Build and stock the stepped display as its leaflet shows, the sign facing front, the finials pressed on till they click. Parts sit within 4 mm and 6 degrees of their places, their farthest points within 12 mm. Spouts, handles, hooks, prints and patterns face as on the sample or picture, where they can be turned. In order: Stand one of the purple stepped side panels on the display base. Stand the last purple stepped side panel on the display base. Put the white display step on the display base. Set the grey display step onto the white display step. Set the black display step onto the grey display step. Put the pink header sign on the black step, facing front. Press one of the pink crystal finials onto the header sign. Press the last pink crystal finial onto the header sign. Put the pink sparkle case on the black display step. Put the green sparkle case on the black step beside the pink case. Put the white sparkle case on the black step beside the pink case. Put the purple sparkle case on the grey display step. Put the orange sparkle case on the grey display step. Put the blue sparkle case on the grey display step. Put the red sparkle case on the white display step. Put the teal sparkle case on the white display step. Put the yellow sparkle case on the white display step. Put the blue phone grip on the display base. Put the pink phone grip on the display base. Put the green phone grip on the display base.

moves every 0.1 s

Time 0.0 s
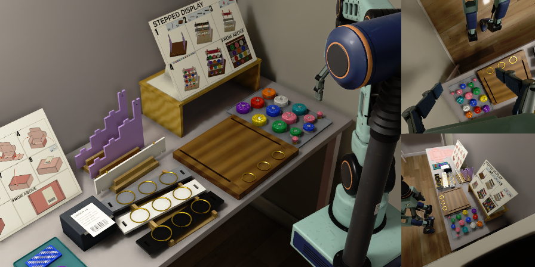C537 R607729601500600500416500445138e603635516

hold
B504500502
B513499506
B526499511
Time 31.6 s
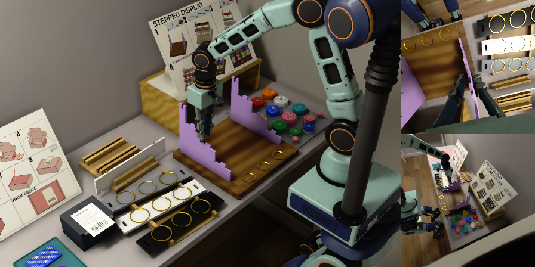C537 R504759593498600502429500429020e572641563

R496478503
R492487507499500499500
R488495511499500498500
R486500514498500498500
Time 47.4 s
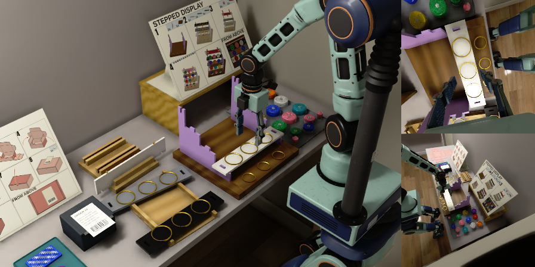C537 R540768602500600501570501429070e590637566

R480459492499502500500
R471467487
R461477483500502500500
R456488480500503500500
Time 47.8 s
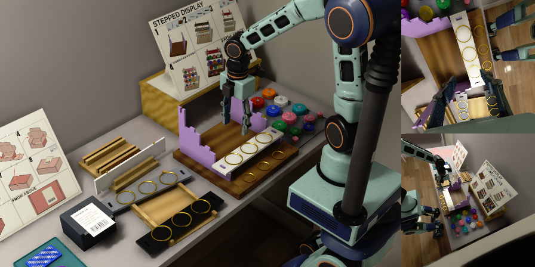C537 R527755596500600501568501427070e591635559

R453497479499504500500
R453502479499503500500
R453506479500503500500
R454508479500503500500
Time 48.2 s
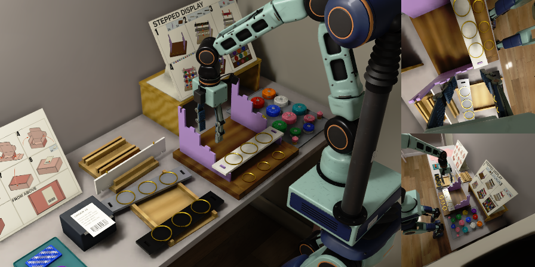C537 R506756587501600500564500423070e580640567

R454512479500503501500
R455514480500503501500
R456517480500503501500
R456520480500503501500
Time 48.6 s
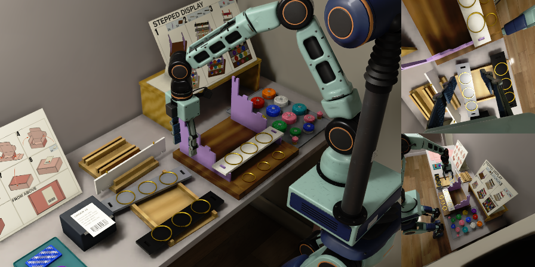C537 R486763578501600500560499420070e563648572

R458522481500503501500
R459523482500502501500
R459524482500502501500
R460524482500503502500
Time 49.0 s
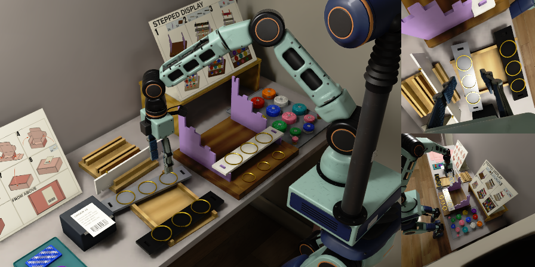C537 R467773570501600499557499418070e546661572

R466524485
R473523489501501501500
R484520493
R494515497
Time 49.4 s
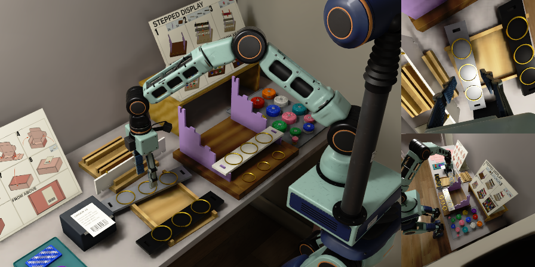C537 R458782566501600500555499417070e535671570

R499508501
hold
hold
hold
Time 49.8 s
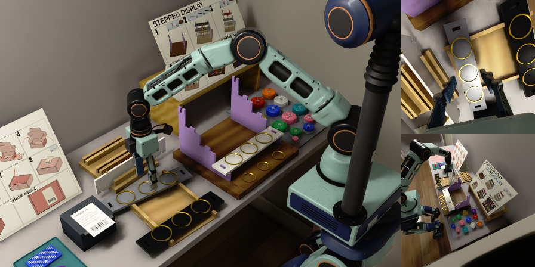C537 R457784566500600500555500417070e534672570

R500506499500501501500
R500514499
R500519499
R501520499499500500500
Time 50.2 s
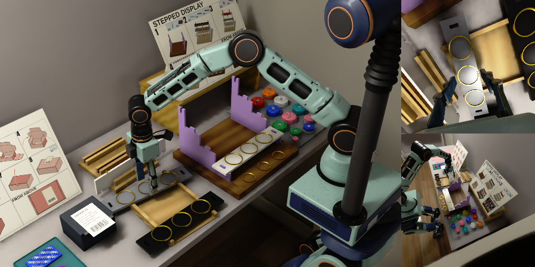C537 R457790566500600500555500416070e533674570

R501516499
R500511500
R500506500
hold
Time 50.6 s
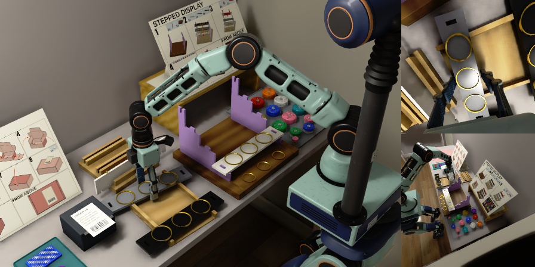C537 R458794566500600499555500416070e531677571

hold
R500500500500500500480
hold
hold
hold
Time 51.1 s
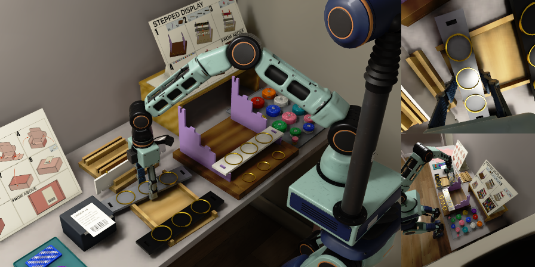C537 R458794566500600499555500416061e531677571

hold
hold
hold
hold
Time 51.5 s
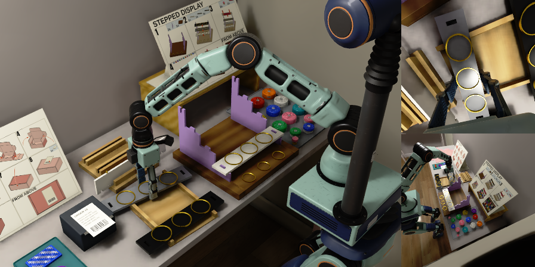C537 R458794566500600499555500416060e531677571

R500491500
R500482500
R500471500
R500463501
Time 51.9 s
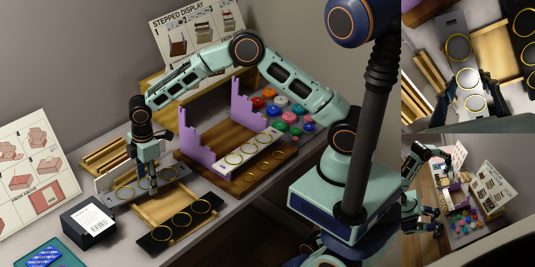C537 R458789566500600499555500416060e534673570

R501454502
R504450502
R510449506500499500500
R517452511
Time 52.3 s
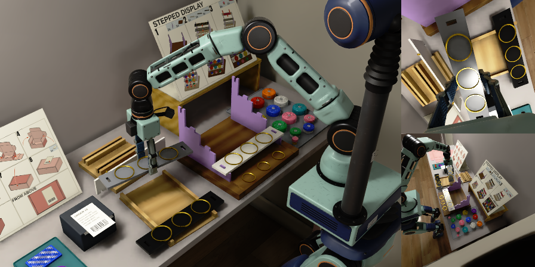C537 R459769567499600500555500416060e542663569

R526459517500498500500
R533466522500497499500
R538475525499497499500
R541481528499497499500
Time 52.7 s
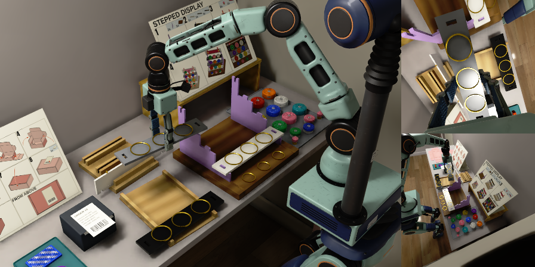C537 R474751576499600500558500419060e557651570

R543487529500497499500
R543492528500497499500
R545496529500497499500
R545499530500497500500e532487499
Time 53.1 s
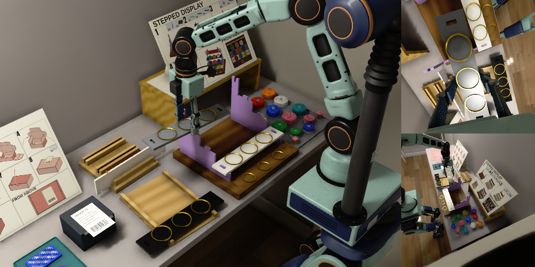C537 R493747588499600499562500422060e573643570

R544504529500497500500
R544508529500496499500
R543511528500496499500
R543513528500497499500
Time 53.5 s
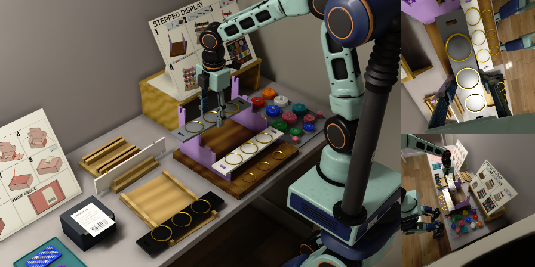C537 R513750601499600499567500426060e584639568

R541517527500497500500
R537522525500497500500
R528528518
R518532511501499499500
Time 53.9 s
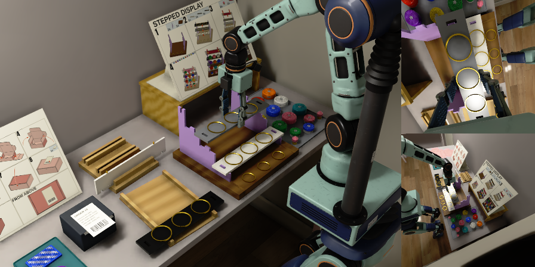C537 R529760611499600498570500428060e588639571

R509527505
R503518502
R500508501
R500502500
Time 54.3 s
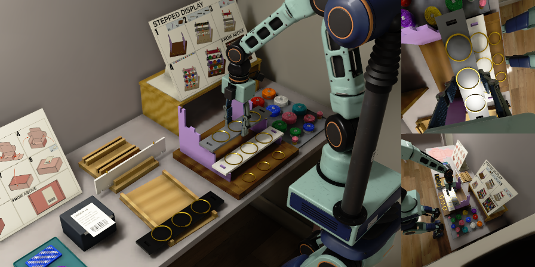C537 R531769612499600499570500429060e586641576

hold
hold
hold
hold
R498500502
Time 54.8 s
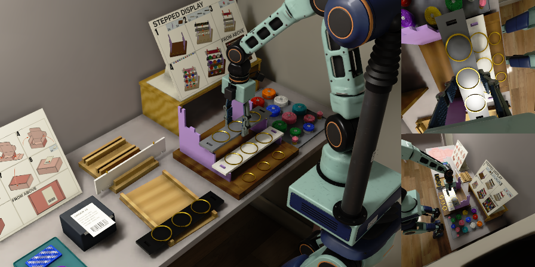C537 R531769612499600499570500429060e586641575

R497501504
R497502504
R497502504
R498503503500500499500
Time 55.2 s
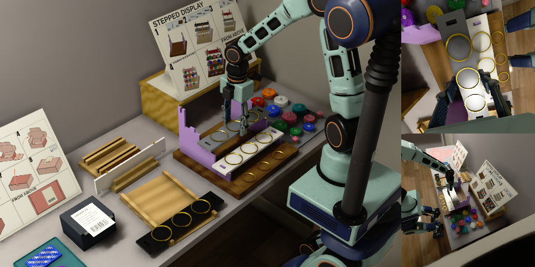C537 R530770614500600499570500429060e585642577

R499504503
R499505502
R499504500
R500504500
